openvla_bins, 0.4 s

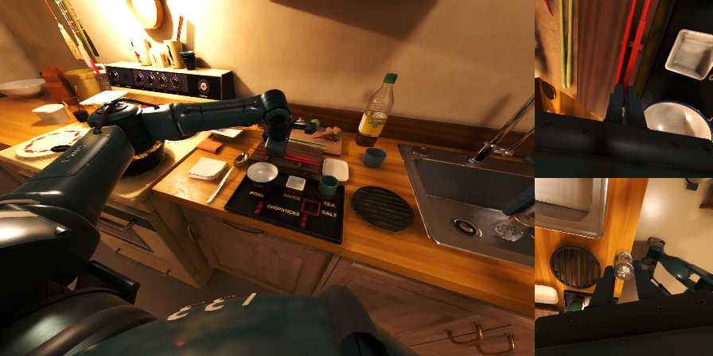R 410 64 281, 0 74 68, 8 68 -73, 28. L 49 -82 592, 16 35 92, -30 91 -29, 6. Base. Head 20 42. Camera 422, 0 -74 -67

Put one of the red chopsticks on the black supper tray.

128 128 128 128 128 128 44 124 172 74 83 117 140 11 128 128 128 128 128
